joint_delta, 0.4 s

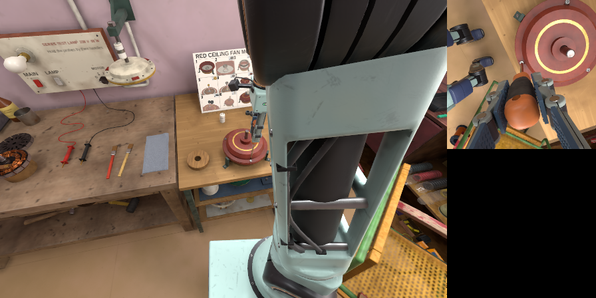R joints -62 15 -69 116 16 60 76, 414 9 229, -1 0 -100, 100 0 -1, 31. Torso joints 418. Base. Camera -4 132 669, 62 -2 -78, -4 -100 0

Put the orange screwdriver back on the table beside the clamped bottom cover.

R438473583473340513286470 B500500500
